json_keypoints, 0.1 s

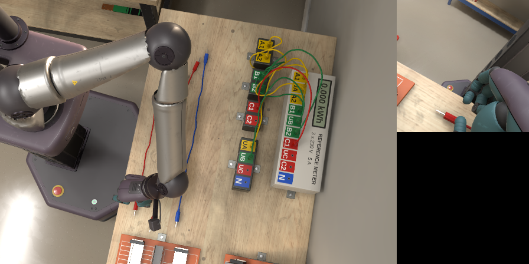R 325 -155 38, 3 -21 -98, -99 -13 0, 10, tips 17 29 107, 18 64 107, 7 44 74, -10 40 66, -22 39 59. Base. Camera 540 -175 1435, -7 19 -98, 96 28 -2
{"arm": {"points": [321.9, -130.9, 155.4, 340.0, -153.6, 38.0, 310.6, -157.4, 38.0], "thumb": [17.4, 29.3, 106.6], "index": [17.7, 64.4, 107.4], "middle": [6.5, 43.6, 73.7], "ring": [-9.7, 40.0, 66.2], "little": [-21.6, 39.5, 59.0]}, "base": [0.0, 0.0, 0.000]}

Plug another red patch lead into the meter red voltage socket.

{"arm": {"points": [321.8, -130.4, 151.1, 339.9, -153.1, 33.7, 310.5, -156.9, 33.7], "thumb": [17.3, 29.1, 106.8], "index": [17.6, 64.2, 107.4], "middle": [6.5, 43.9, 73.2], "little": [-21.2, 39.7, 58.2]}, "base": [-0.1, 0.0, 0.000]}
